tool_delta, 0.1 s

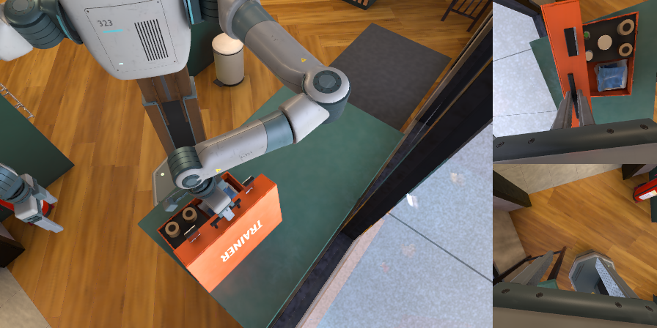R -638 920 337, 0 100 0, -45 0 89, 100. L -64 793 291, 26 97 -3, -67 20 72, 12. Base. Camera 1103, -1 87 49, 100 1 0

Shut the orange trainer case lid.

R500499500 L502573501504498502496 B500500500
